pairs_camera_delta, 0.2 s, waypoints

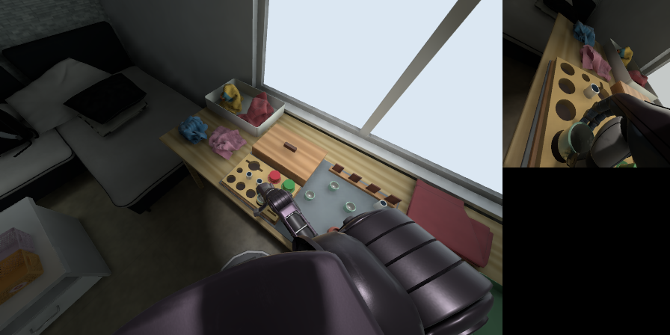R 47 129 720, 1 54 84, -34 -79 51, 36, tips 13 14 104, 20 62 105, 5 62 105, -9 35 47, -18 35 43. Base. Head -21 57. Camera 1510, 0 -54 -84

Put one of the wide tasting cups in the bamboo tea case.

position x=+1 y=+2 z=+3 rotation rx=+0.0 ry=-0.7 rz=-0.1 grip=-15 thumb thumb_x=+1 thumb_y=+15 thumb_z=-3 index index_x=-1 index_y=-8 index_z=-1 middle middle_x=+0 middle_y=-8 middle_z=-2 ring ring_x=+0 ring_y=+0 ring_z=+0 little little_x=+0 little_y=+0 little_z=+0 | head pan=+0.1 tilt=+0.0
